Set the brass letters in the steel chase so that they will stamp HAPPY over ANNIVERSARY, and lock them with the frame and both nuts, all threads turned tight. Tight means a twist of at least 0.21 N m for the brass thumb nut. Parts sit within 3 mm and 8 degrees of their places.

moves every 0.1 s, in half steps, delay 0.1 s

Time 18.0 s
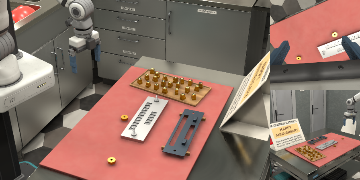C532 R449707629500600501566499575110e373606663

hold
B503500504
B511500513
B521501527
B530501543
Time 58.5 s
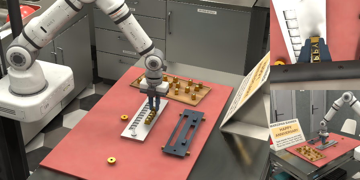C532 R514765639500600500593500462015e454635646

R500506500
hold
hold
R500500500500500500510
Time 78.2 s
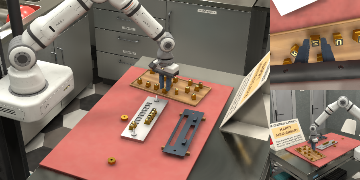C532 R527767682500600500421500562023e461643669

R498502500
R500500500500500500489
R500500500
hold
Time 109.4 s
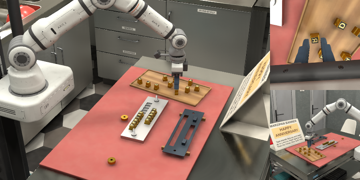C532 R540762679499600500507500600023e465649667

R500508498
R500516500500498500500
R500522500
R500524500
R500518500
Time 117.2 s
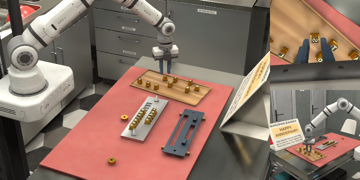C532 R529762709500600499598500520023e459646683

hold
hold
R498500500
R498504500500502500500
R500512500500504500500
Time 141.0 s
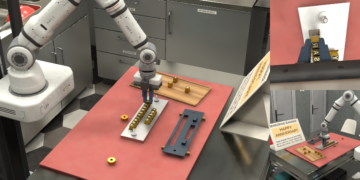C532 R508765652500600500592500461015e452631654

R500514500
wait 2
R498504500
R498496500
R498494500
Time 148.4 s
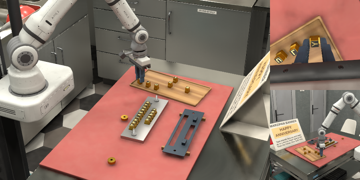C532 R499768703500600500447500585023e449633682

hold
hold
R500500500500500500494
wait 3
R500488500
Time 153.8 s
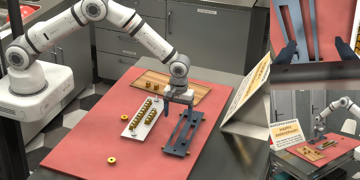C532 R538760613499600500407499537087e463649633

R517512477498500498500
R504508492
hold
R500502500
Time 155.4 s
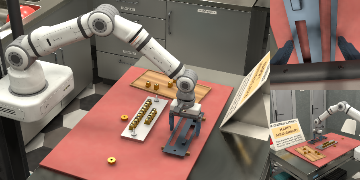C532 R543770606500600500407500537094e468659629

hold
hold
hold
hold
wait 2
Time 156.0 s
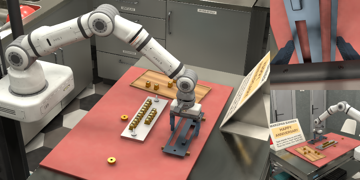C532 R543770606500600500407500537084e468659629

hold
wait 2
R498486500
R498474500
R500458500
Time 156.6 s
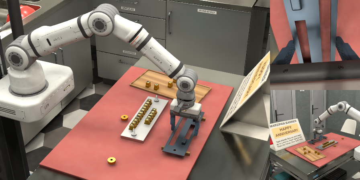C532 R543769606500600500407500537083e468659629

R496448504
R481450513
R462460526
R438478543
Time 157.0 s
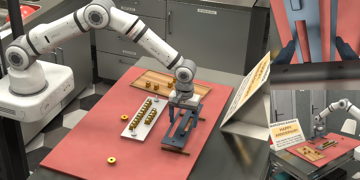C532 R539759609500600500407500537083e463650631

R417490555
R406496563
R404496565
R406498563
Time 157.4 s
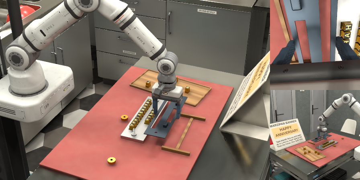C532 R523758619500600500407500537083e456639636

R411500559502502500500
R429506546
R452510529
R477512515500500502500
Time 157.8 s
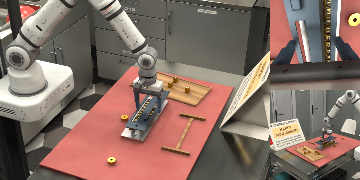C532 R507759630501600500408500538083e448629642

R494510506
R500506502
hold
hold
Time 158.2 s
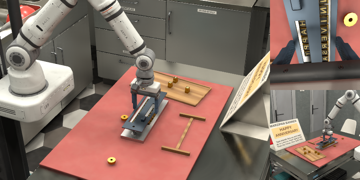C532 R505761632500600500408500538083e448629643

hold
R500500498
hold
R500502498
R500504498
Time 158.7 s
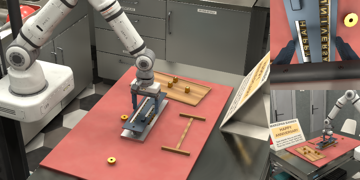C532 R505761631500600500408500538083e448629642

R500506500
R500508500
R498508500
R498510500
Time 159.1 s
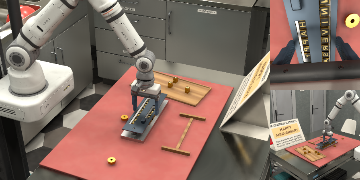C532 R505763631500600500408500538083e449630642

R500510500
R500508500
R500508500
R498508500
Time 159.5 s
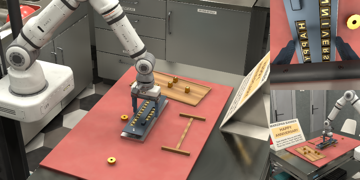C532 R505765631500600500408500538083e450631642

R500508500
R500508500
R500510500
R500510500
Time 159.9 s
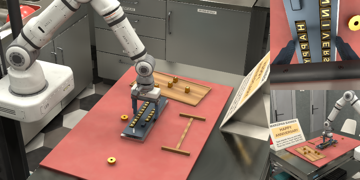C532 R505767631500600500408500538083e452632642

R500506500
hold
hold
R500498500
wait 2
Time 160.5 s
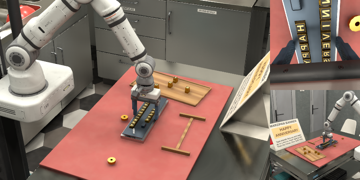C532 R505768631500600500408500538083e452633642

hold
R500500500500500500511
hold
hold
hold
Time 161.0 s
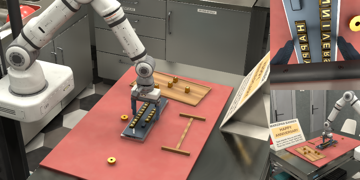C532 R505768631500600500408500538094e452633642

hold
R500494500
R498486500
R498474500
R496466496500500500460
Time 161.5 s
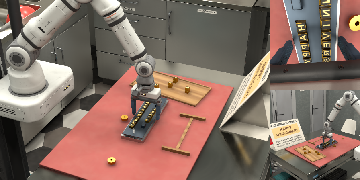C532 R505767631500600500408500538094e452632642

R487466477500504500460
R477472453500510500460
R462482424500518500460
R450492399500524500467
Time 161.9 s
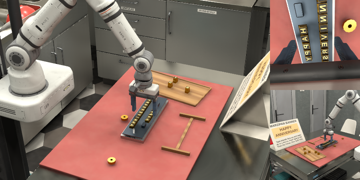C532 R503760627500600500409500541075e447628640

R442498385500526500500
R441500378500526500500
R441500378500526500500
R443500379498528502500
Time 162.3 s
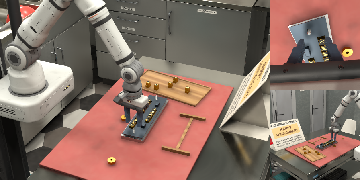C532 R491759604500600501418500557042e440626628

R443502379498528502500
R443506381498526500500
R448514393498524500500
R457522411500520500500
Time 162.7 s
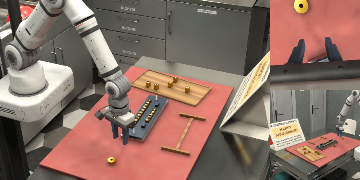C532 R479760579500600500430500572042e434628614

R473524442500512502500
R486522471498506502500
R496514492498502500500
hold
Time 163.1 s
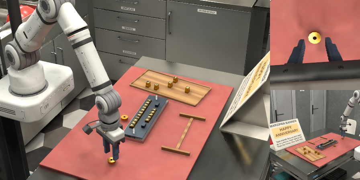C532 R473765565500600500438500578042e432632606

hold
hold
hold
hold
R500506500
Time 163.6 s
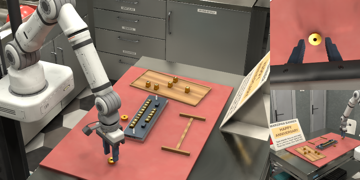C532 R473765565500600500438500579042e432632605

R500514500
R500522500
R500522500
R498518500
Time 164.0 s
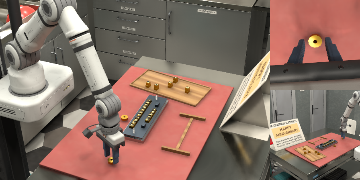C532 R473769565500600500438500579042e433634604

hold
R500502500
R500500500500502500480
hold
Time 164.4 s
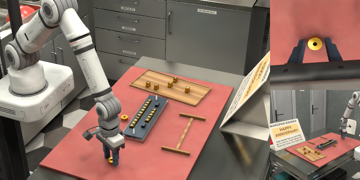C532 R473770565500600500439500579042e434635603

hold
hold
hold
hold
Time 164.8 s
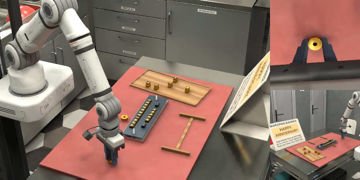C532 R473770565500600500439500579028e434635603

hold
R500500502500500500490
hold
hold
R500500500
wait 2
R500488500
R500476500
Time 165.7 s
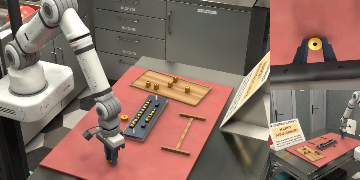C532 R473770566500600500439500579028e434635603

R500460500
R500450504500496500500
R507448512500482500500
R515454527500462500500
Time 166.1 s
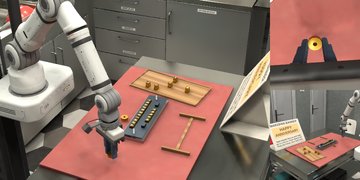C532 R473762566500600500437500578028e431631606

R525470545500436500500
R535484562500414502500
R540496572500400502500
R542498576500396500500
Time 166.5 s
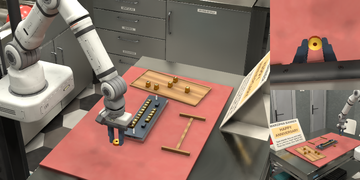C532 R479756576499600500407500537028e431627614

R542500576502394500500
R540500576502394500500
R540500574500398500500
R536500568500406500500
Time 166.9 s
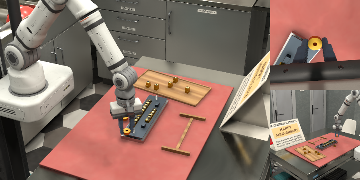C532 R488757592500600500407500462028e436626622

R527502552500428500500
R518508531502454500500
R509510515502478500500
R502508504
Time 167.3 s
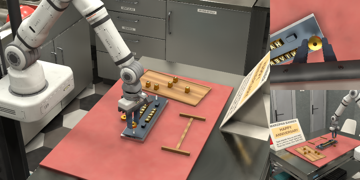C532 R493758602499600500434500425028e439626627

hold
hold
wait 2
R502500500
R502502500
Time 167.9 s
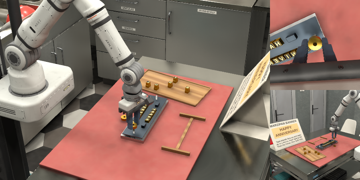C532 R493758602500600500434500425028e440627627

R502504500
R500506500
R500506500
R500508500
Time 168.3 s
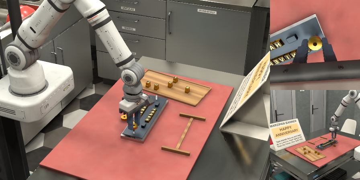C532 R493759602500600500434500425028e441628627

R500510500
R498510500
R498510500
R500508500
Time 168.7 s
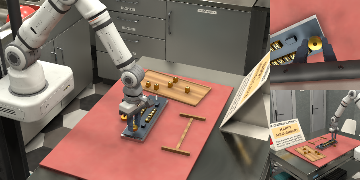C532 R493761602500600500434500425028e442628626

R500508500
R500508500
R500508500
R500500500
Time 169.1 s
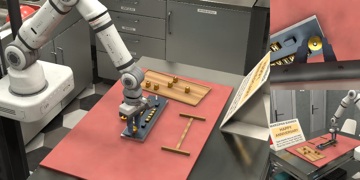C532 R493763602500600500434500425027e443629626

hold
hold
hold
hold
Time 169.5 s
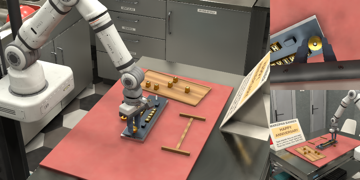C532 R493763602500600500434500425027e443629626

hold
R500500500500546498500
R500500500500594498500
R500500500500618498500
R500500502500620498500
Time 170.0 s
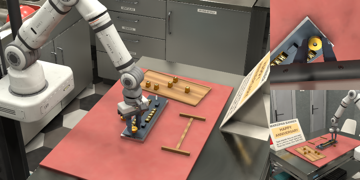C532 R493763602500600500409500459027e443629626

R500500502500620498500
R500500502502620498500
R500500502502620498500
R500500502502620498500
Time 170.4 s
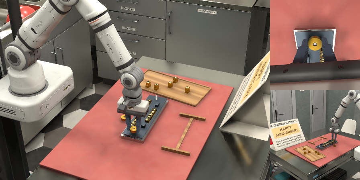C532 R493763602500600500410500543027e443629626

R500500502500620498500
R502500502500622498500
R502500502500620498500
R502500502500620496500
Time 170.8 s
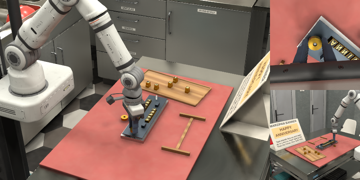C532 R493763602499600500475500597027e443629626

R502500502500620496500
R502500500500620498500
R502500500500620498500
R502500500500622498500
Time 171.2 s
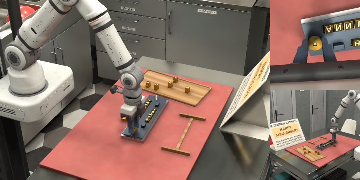C532 R493763602500600500557500582027e443629626

R502500500500622498500
R502500500500620498500
R502500500500620496500
R502500500500620496500
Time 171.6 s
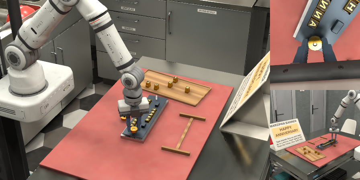C532 R493763602499600500600501509027e443629626

R502500500500620496500
R502500500500620496500
R500500498500620496500
R500500498500620496500
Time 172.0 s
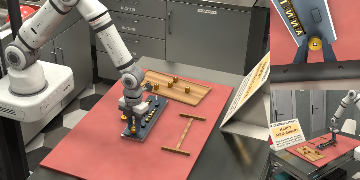C532 R493763602500600500571500430027e443629626

R500500500500620498500
R500500500500616498500
R500500500500588498500
R500500500500556498510
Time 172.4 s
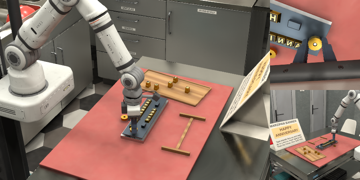C532 R493763602500600500496500400027e443629626

R500500500500526500500
hold
hold
R500500500500492500500
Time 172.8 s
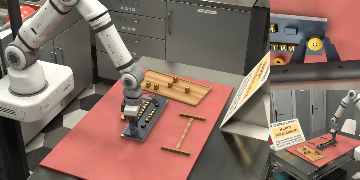C532 R493763602500600500479500402037e443629626

R500500500500454500500
R500500500500410500500
R498500500500386500500
R498500500498382500500
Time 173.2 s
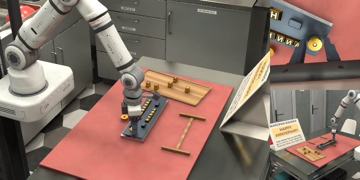C532 R493763602500600500532500405037e443629626

R500500500498382500500
R500498500500382502500
R500498500500382502500
R500500500500384500500
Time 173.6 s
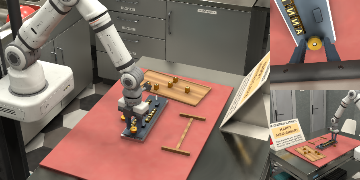C532 R493763602500600500588500452037e443629626

R500500500500384500500
R500500500500382502500
R500500500498382502500
R500500502498382500500
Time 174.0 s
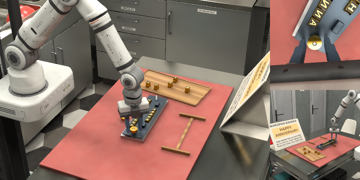C532 R493763602500600500594500534037e443629626

R500498500500382500500
R500498500500382502500
R500500500498382502500
R500500500498382502500
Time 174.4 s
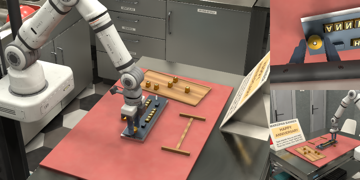C532 R493763602500600500536500593037e443629626

R498500500500382500500
R498500500500382500500
R500500500500382502500
R500498500498382502500
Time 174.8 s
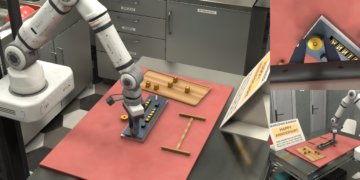C532 R493763602500600500445500583037e443629626

R500500500498384500500
R500500500500384500500
R500500500500382502500
R500500500498382502500
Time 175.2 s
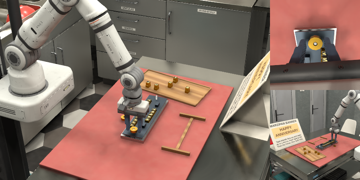C532 R493763602500600500403500524037e443629626

R500500500498382500500
R500498500500390500500
R498498500500430500500
R500500500500472500500
